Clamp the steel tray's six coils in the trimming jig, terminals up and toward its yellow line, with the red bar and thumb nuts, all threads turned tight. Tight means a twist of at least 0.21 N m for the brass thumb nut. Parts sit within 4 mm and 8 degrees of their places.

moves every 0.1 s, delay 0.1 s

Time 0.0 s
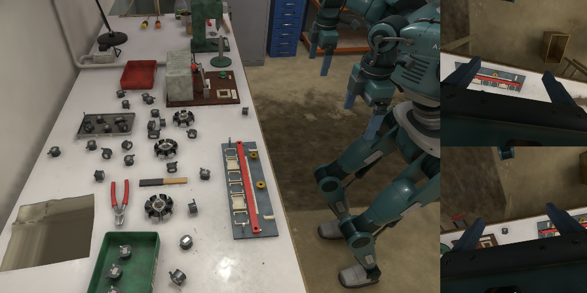C542 R582631491500600499509499400110e586587566 L584621404500600501510501401110e637558350

hold
B503499503
B509497512
B519494525
B529492539
B538490551
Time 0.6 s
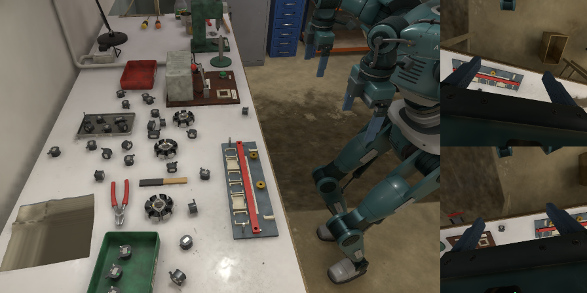C542 R576631488500600499514499401110e579587564 L583621402499600500515501401110e637558350

B545488560
B550486567
B555485574
B558485578
B560486580
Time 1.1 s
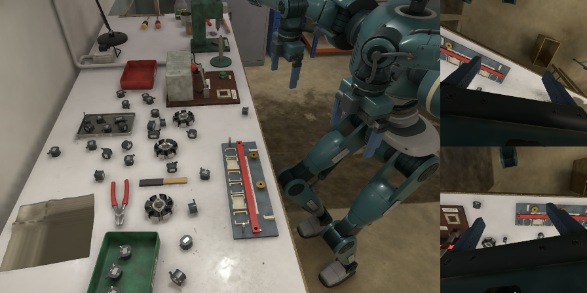C542 R548631469501600499537499407110e535587545 L574621387499600500538501407110e639558349

B560486579
B557486576
B554486572
B548487565
B541489555
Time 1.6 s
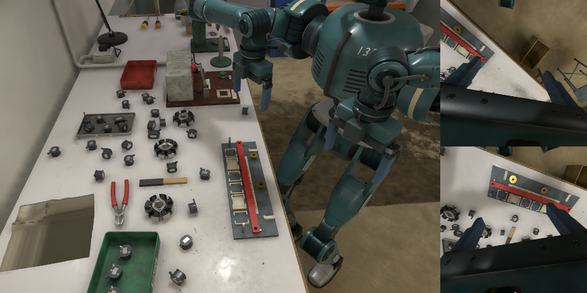C542 R521631439501600499561499421110e488587508 L569621367499600500562501421110e642558349

B533491545
B525493533
B516495521
B506498508
hold
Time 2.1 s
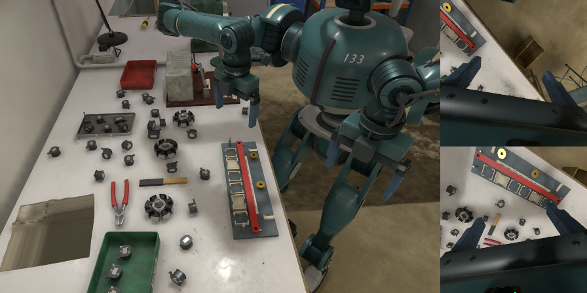C542 R512631422501600500571499429110e467587482 L569622357499600500571501430110e644558349

hold
hold
hold
R489505507500509500460
R478510514500519500460
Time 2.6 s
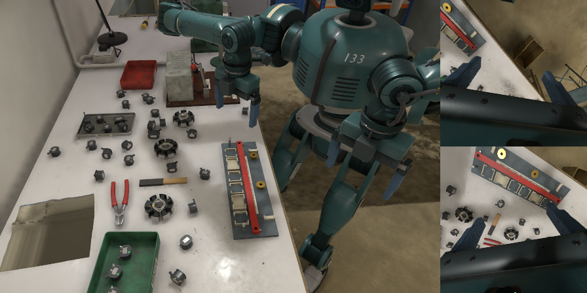C542 R512631423501600499570499429109e467587483 L569621357499600500571501430110e644558349

R467516521500528500460
R460519525501533500460
R458520527501536501460
R457520527501537501460
R457520526500536501462
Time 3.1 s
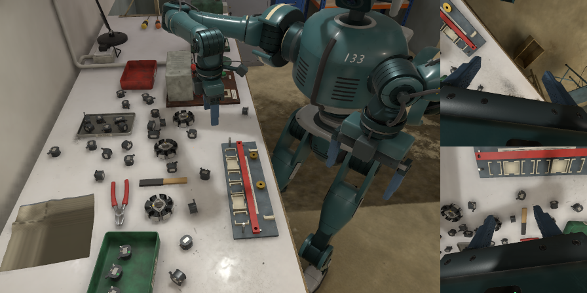C542 R493640434500600500521500402064e467594502 L569621357499600500571501430110e644558349

R456520526500536501500
R457520527500537501500e512507535
R457520527500537501500
R456519526500536501500
R456520526500536501500
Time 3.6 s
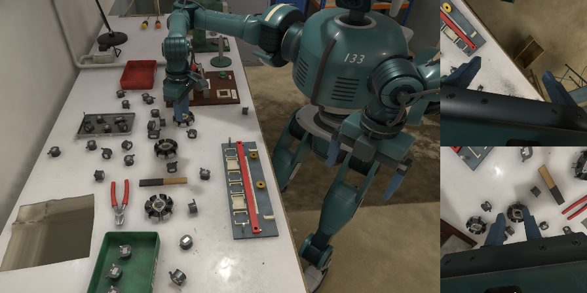C542 R470650448500600500457500410031e472599522 L569621357499600500571501430110e644558349

R456520527500537501500
R457520526500536502500
R457519526500536502500
R457519526500537501500
R456520527500537501500
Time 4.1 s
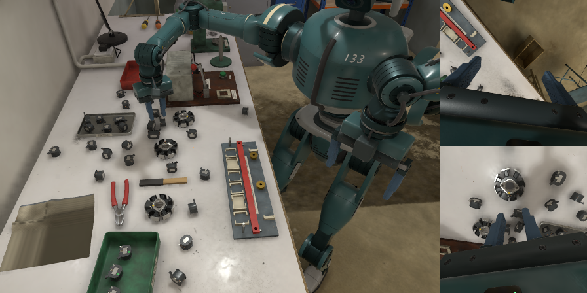C542 R447661462499600501410499456031e477603531 L569621357499600500571501430110e644558349

R457520526500536502500
R457520526500536502500
R457519525499536502500
R457519525499536502500e494502491
R459518524500534502500e493500488
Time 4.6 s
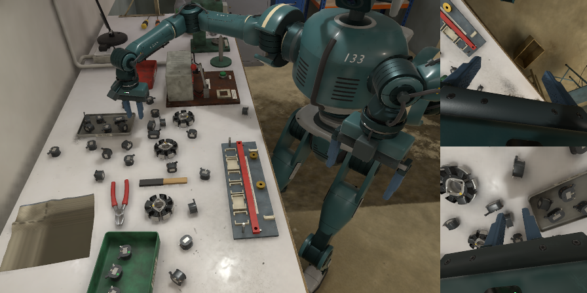C542 R424671476498600501402498521031e476605531 L569621357499600500571501430110e644558349

R467515519500527502500
R476510513500520501500
R487506507500511501500
hold
hold
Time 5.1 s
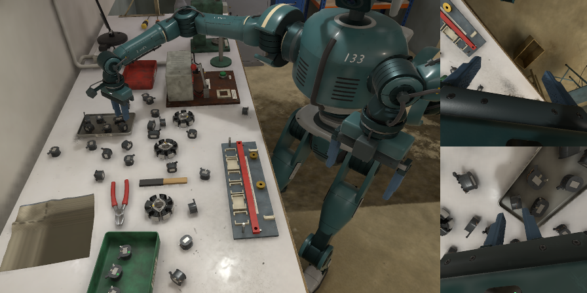C542 R411677484497600502417496555031e473605525 L569621357499600500571501430110e644558349

hold
hold
R497510501
R494520501500501500500
R494525501
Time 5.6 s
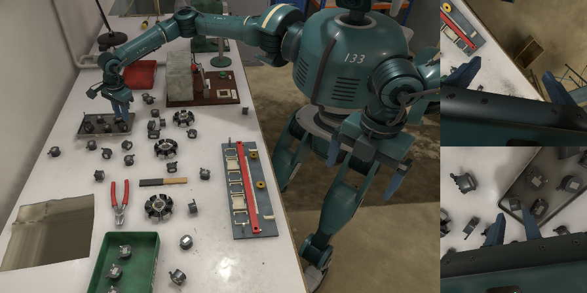C542 R411680484497600503417496555031e473606525 L569621357499600500571501430110e644558349

R497522500
R499517501
R500512500
R499506500
hold
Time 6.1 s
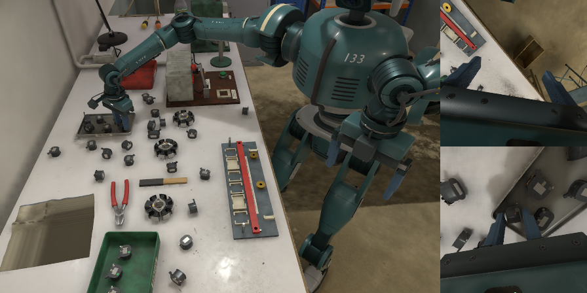C542 R409689484497600503417496556031e472609521 L569621357499600500571501430110e644558349

R500500500
R501500500499500500469
hold
R500500500500500500500
hold
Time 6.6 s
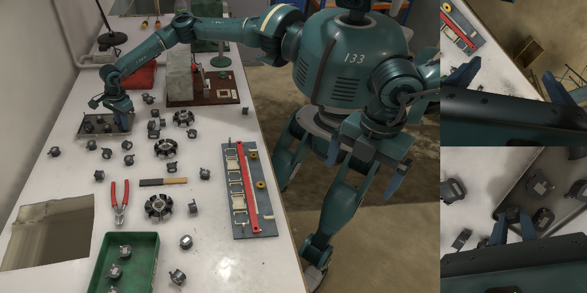C542 R409689484497600502417496556021e472609521 L569621357499600500571501430110e644558349

hold
hold
R500485500
R503470499
R516462492500501500500
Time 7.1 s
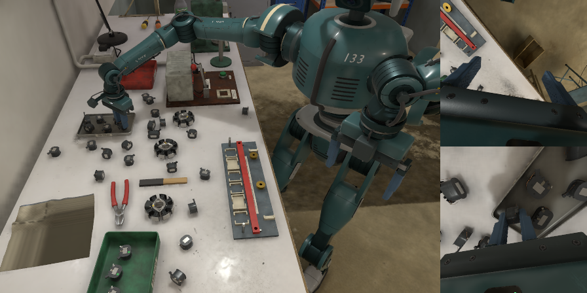C542 R409685484497600502417496556021e472609521 L569621357499600500571501430110e644558349

R531466484
R543474477500502500500
R550483474
R554491472500502499500
R555497471500502499500
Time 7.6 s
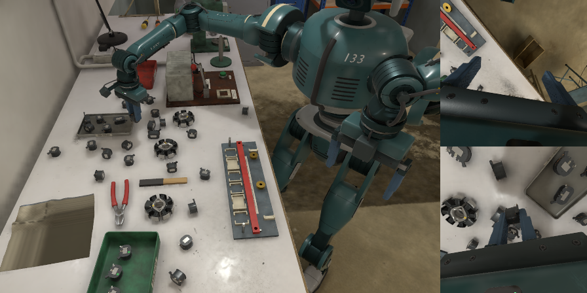C542 R428671474496600502418495558021e477604531 L569621357499600500571501430110e644558349

R556501470500503499500
R556501470
R556501470500502499500e494499492
R555503471500502499500e491498486
R555508471500503500500
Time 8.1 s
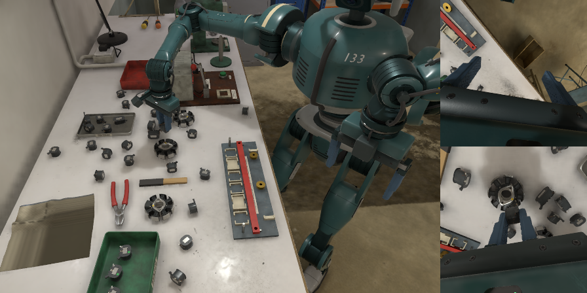C542 R460671457497600502421496561021e476604529 L569621357499600500571501430110e644558349

R552513473
R542519478500501499500
R530524484500501499500
R517526491
R507525496
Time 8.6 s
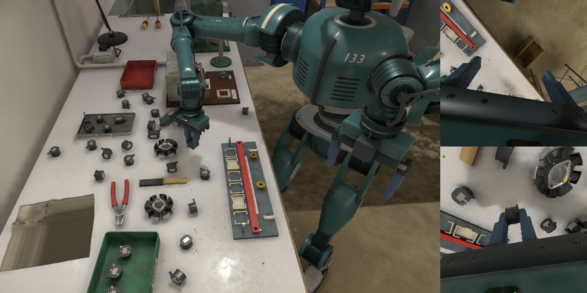C542 R479680448497600503423496564021e471607520 L569621357499600500571501430110e644558349

R501516500
hold
hold
hold
hold
R500502500
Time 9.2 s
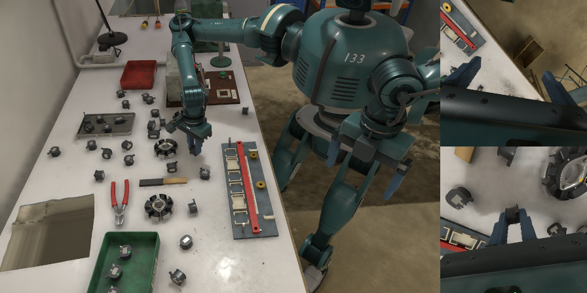C542 R480686447497600503423496564021e470609518 L569621357499600500571501430110e644558349

R500504500
R500505500
R500505499
R500505499
R500505500
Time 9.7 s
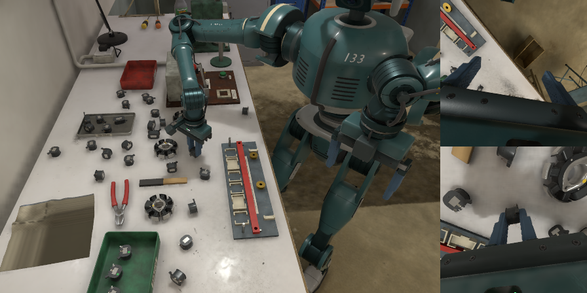C542 R480688447497600503423496564021e470610517 L569621357499600500571501430110e644558349

R500504501
R500503500
R500503500
R500503500
R500504500
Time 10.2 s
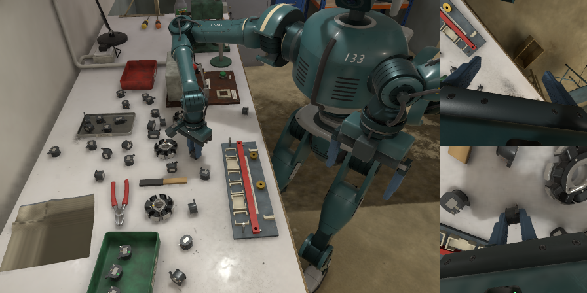C542 R480690447497600503423496564021e470611517 L569621357499600500571501430110e644558349

R500500500
hold
hold
hold
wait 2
R500500500500500500510
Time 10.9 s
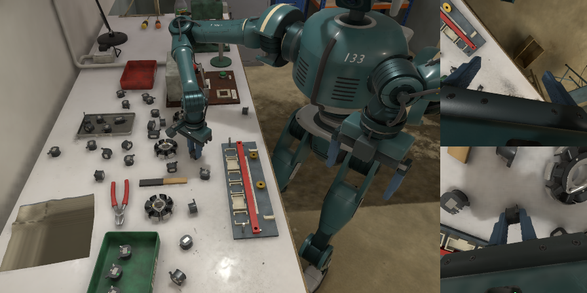C542 R480690447497600503423496564021e470611517 L569621357499600500571501430110e644558349

R500500500500500500506
hold
hold
hold
hold
R501484500
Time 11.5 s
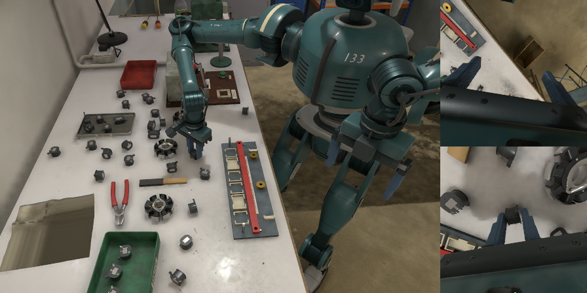C542 R480690447497600503423496564027e470611517 L569621357499600500571501430110e644558349

R498470501500501500512
R486466509499503500500
R471473519500506500500
R458480528500509499500
R451488531499510499500
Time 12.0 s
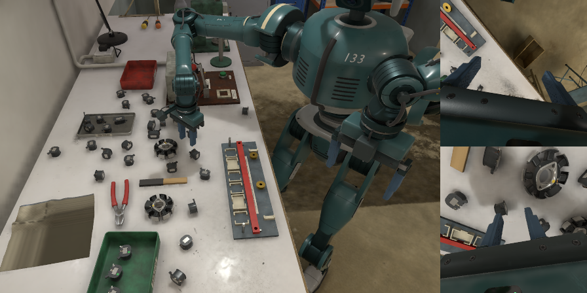C542 R472677452497600502427496568039e473607524 L569621357499600500571501430110e644558349

R448495533499510500500
R447498533500510500500
R447500534500511500500
R447500533499511500500
R448500533499510500500
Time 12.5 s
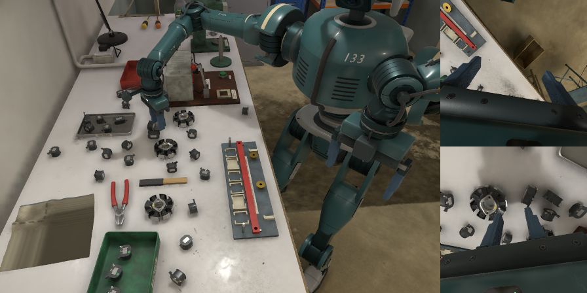C542 R444675470499600501441498581039e479605534 L569621357499600500571501430110e644558349

R448500533500510500500
R448502533500510500500
R448506532500510500500e490501486
R450512531500510500500e488502480
R453516528500509500500e486505474
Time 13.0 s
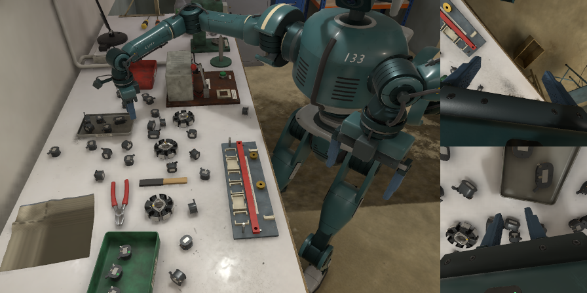C542 R417676487500600500457500590039e477605532 L569621357499600500571501430110e644558349

R462517524500508501500
R473513516500505501500
R486507508500503501500
R495503502
R499500500
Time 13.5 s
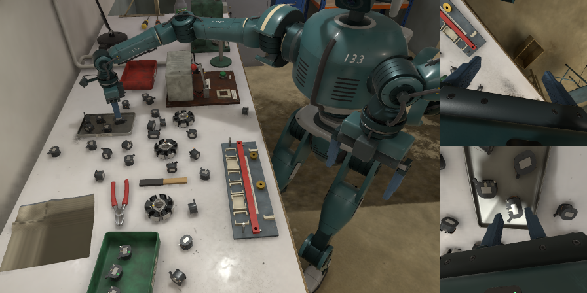C542 R403683496500600500466500594039e472609521 L569621357499600500571501430110e644559349

hold
R500501500
R499507500
R498513500500499500500
R498516500
R499515499
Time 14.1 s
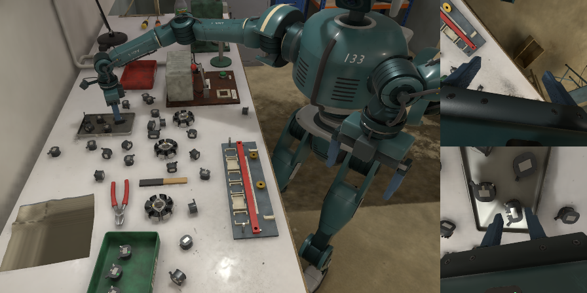C542 R402686496500600500466500594039e471610519 L569621357499600500571501430110e644559349

R500512500
R500508500
R500504500
hold
hold
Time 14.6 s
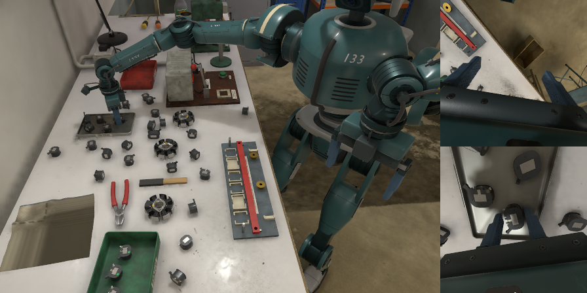C542 R402691496500600500466500594039e471612517 L569621357499600500571501430110e644559349

R500500500500500500461
hold
hold
hold
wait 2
R501484500
